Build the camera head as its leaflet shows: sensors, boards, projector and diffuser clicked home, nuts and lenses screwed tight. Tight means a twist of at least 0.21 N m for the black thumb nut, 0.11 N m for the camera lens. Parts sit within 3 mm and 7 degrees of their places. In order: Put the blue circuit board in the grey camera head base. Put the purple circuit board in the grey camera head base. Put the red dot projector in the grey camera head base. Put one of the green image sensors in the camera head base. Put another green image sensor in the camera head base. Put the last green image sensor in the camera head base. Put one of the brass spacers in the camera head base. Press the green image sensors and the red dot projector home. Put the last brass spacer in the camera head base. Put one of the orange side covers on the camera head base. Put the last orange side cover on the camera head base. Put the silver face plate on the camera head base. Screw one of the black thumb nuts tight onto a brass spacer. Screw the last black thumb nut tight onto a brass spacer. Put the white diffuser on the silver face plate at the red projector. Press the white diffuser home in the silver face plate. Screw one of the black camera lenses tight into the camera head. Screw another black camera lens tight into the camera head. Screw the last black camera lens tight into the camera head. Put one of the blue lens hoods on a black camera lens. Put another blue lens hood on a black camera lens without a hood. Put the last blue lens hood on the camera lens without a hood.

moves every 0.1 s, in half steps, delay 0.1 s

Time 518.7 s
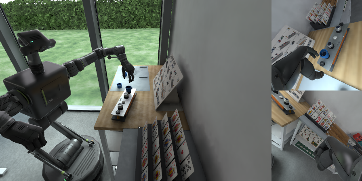C533 R398620338500600500600500499000t521544580i517548625m506543574r490540566l478539559e309602305 L479626490498600499435500576060t515491624i524416626m506416625r490460563l479460556e409601561

L484522609r500500502
L484524609r500500502
L484522609l500500502e438518519
L483522607r500500501e445520514
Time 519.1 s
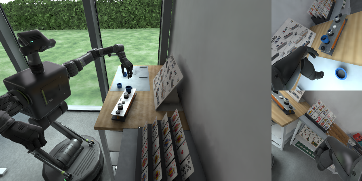C533 R397620338500600500600500499000t521544580i517548625m506543574r490540566l478539559e309602305 L476631513499600499435500576061t515491624i524416626m506416625r490459565l478460558e395605566

L483522607e450520510
L483522607502500499500e455516507
L484524609e460512505
L485522606e469510503
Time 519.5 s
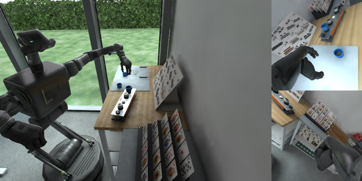C533 R397620338500600500600500499000t521544580i517548625m506543574r490540566l478539559e309602305 L472635534500600499435500576061t515491624i524416626m506416625r490460566l478460559e386608568

L484524609e477508502
L486524603e480506500
L487526587e489504501
L489526569502500499500
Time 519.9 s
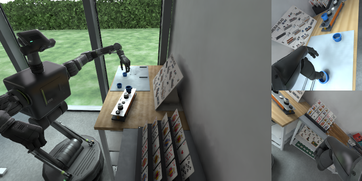C533 R397620338500600500600500499000t521544580i517548625m506543574r490540566l478539559e309602305 L469641556500600499435500576061t515491624i524416626m506416625r490460566l478460559e382610568

L495518537
L498508514
hold
hold
